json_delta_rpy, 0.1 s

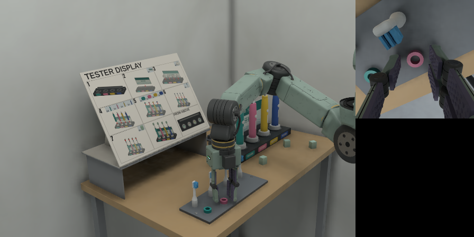R 501 265 886, 0 0 -100, -50 -87 0, 36. Base. Camera -83 1053 1442, 66 -69 -31, -73 -68 -4

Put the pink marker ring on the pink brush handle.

{"arm": {"position": {"x": 0.9, "y": 0.1, "z": -0.7}}}
